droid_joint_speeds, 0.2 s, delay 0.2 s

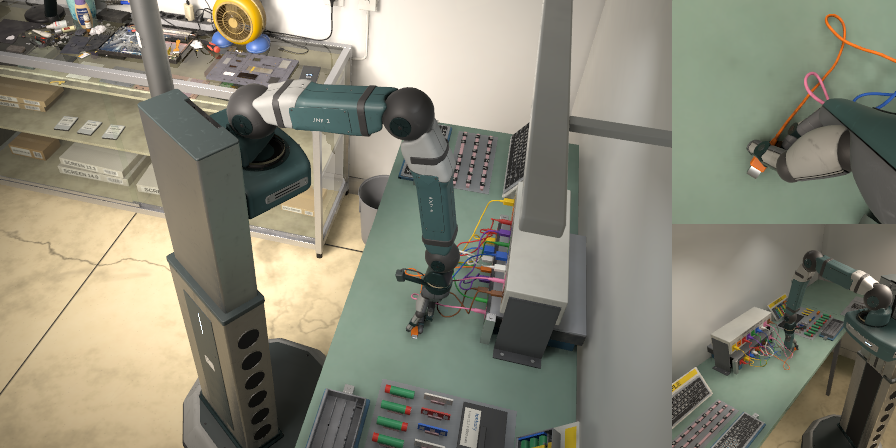R joints 62 70 98 12 -99, 230 -397 7, -48 -36 -80, 64 48 -60, 0, tips 48 45 118, 21 46 119, 6 41 64. Torso joints 838. Base. Camera -528 -981 1255, 46 56 -69, 77 -63 0

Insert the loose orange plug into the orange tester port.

[0.08, -0.12, 0.21, -0.07, 0.01, 1.00, 0.000, 0.000, 0.000, 0.000, 0.000, 0.000, 0.000, 0.000, 0.000, 0.000, 0.000, 0.000, 0.00]
